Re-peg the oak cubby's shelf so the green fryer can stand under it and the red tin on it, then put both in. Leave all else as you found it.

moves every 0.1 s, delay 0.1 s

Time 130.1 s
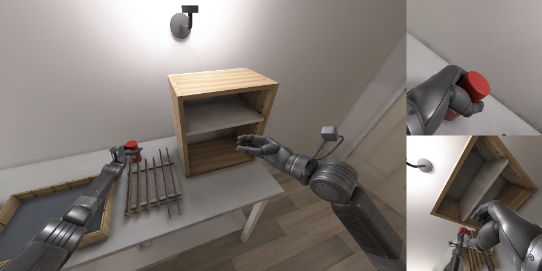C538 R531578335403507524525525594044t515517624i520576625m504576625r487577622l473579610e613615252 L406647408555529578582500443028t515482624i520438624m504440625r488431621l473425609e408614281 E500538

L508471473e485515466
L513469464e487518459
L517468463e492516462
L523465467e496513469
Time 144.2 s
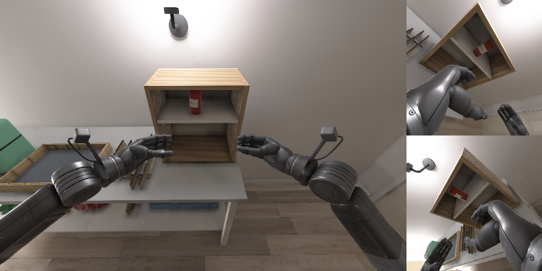C538 R530578335403507524525525594044t515517624i520576625m504576625r487577622l473579610e613616253 L475578335597506523524476406083t515503625i521404625m504404625r487404622l473403606e378601255 E500538

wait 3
B500501500
B501504500
L500499500 B501509500
B502513501
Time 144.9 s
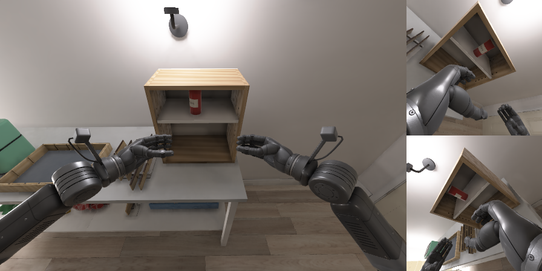C538 R530578335403507524525525594044t515517624i520576625m504576625r487577622l473579610e612616253 L475578335597507523524476406083t515503625i521404625m504404625r487404622l473403606e378601255 E500538

B503518501
B504522501
B504527501
B504530502
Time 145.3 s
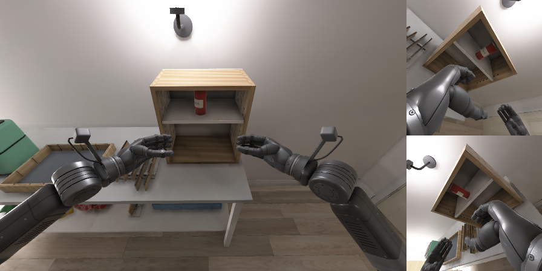C538 R530578335403507524525525594044t515517624i520576625m504576625r487577622l473579610e612616253 L475578335597507523524476406083t515503625i521404625m504404625r487404622l473403606e378601255 E500538

B505534502
B505538502
B506543502
B507546503
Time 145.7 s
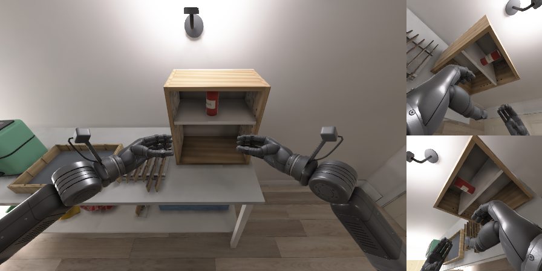C538 R530578335403507524524525594044t515517624i520576625m504576625r487577622l473579610e612616253 L475578335597507523524476406083t515503625i521404625m504404625r487404622l473403606e377601255 E500538

B508549503
B508552503
B508555503
B508558503
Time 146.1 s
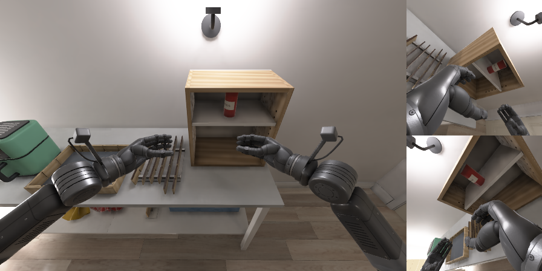C538 R530578335403507524525525594044t515517624i520576625m504576625r487577622l473579610e613616253 L475578335597507523524476406083t515503625i521404625m504404625r487404622l473403606e378601255 E500538

B509561503
B509564503
B510566504
B510567504
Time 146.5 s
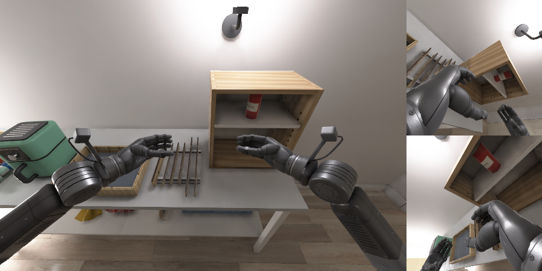C538 R530578335403507524525525594044t515517624i520576625m504576625r487577622l473579610e612616253 L475578335597507523524476406083t515503625i521404625m504404625r487404622l473403606e378601255 E500538

B510569504
B510570503
B511572504
B511573504
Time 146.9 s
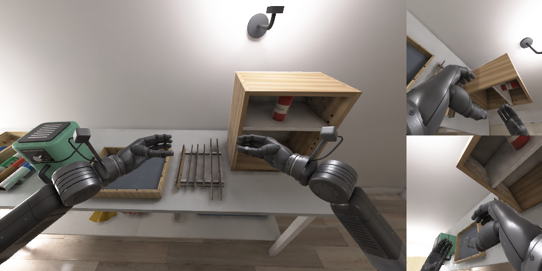C538 R530578335403507524525525594044t515517624i520576625m504576625r487577622l473579610e613616253 L475578335597507523524476406083t515503625i521404625m504404625r487404622l473403606e378601255 E500538

B510573504
B510573504
B511573504
B511573504
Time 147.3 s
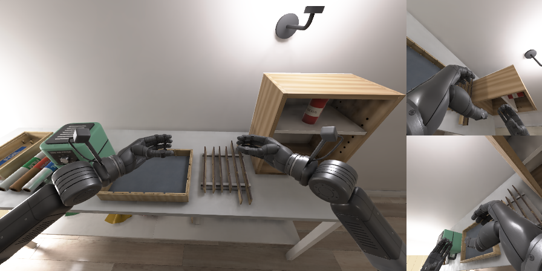C538 R530578335403507524525525594044t515517624i520576625m504576625r487577622l473579610e613616252 L475579335597506523524475406083t515503625i521404625m504404625r487404622l473403606e378601255 E500538

B511573504
B510571504
B511571503
B510570503
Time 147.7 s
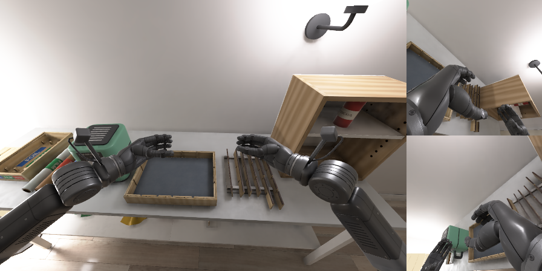C538 R530578335403507524525525594044t515517624i520576625m504576625r487577622l473579610e613616252 L475578335597506523524475406083t515503625i521404625m504404625r487404622l473403606e378601255 E500538

B510569504
B509566504
B510565504
B509562503
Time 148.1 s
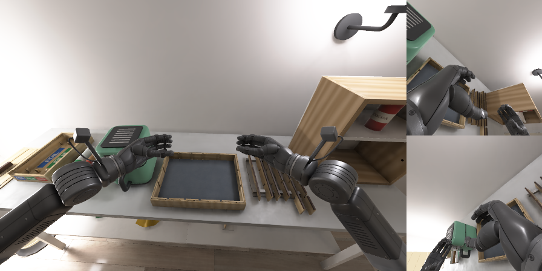C538 R530578335403507524525525594044t515517624i520576625m504576625r487577622l473579610e613616253 L475578335597506523524476406083t515503625i521404625m504404625r487404622l473403606e378601255 E500538

B509560503
B509557503
B508554503
B507550503
